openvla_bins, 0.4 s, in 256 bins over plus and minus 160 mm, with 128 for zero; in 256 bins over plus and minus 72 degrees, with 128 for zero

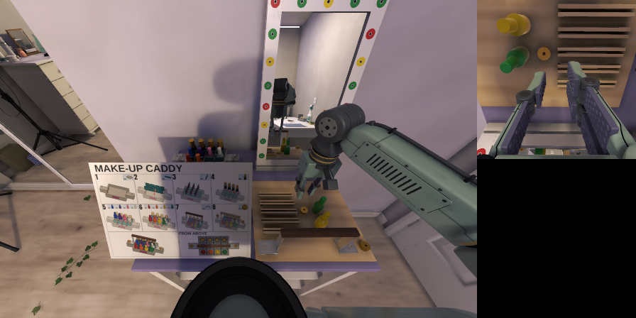R 213 99 506, 1 71 70, -100 1 1, 26. Base. Camera 554, 0 -72 -70

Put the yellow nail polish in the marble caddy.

170 157 104 128 127 129 56 128 128 128
